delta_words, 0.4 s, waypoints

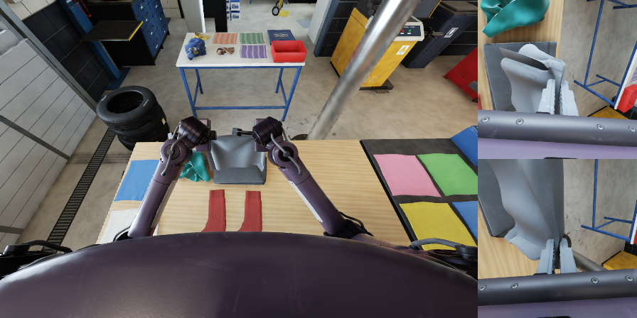R 78 514 421, 0 82 57, 0 -57 82, 7. L -124 514 421, 0 82 57, 0 -57 82, 7. Base. Head 0 58. Camera 1639, 0 85 53, 100 0 0

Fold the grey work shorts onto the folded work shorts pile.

R right 4 away 27 tipaway 0 close 1 L right 4 away 26 tipaway 0 close 1 B500500500
